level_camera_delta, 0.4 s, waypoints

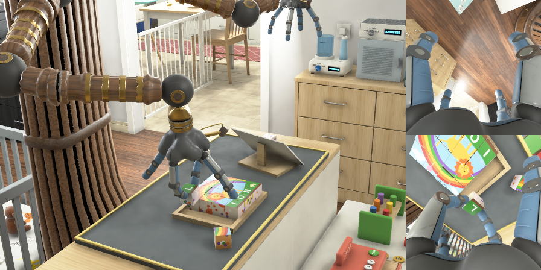R -63 684 1337, 5 99 11, -48 12 -87, 36, tips 0 -28 179, 132 0 168, 0 28 179, -135 0 167. L 384 511 2456, 0 100 0, -39 0 -92, 195, tips 0 110 179, 110 0 179, 0 -110 179, -110 0 179. Base. Camera 801, -1 37 93, 100 4 0

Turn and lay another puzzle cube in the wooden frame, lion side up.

R572503463521501488485t500503499i500500500m499494498r497500498 L500500500500500500500 B500500500
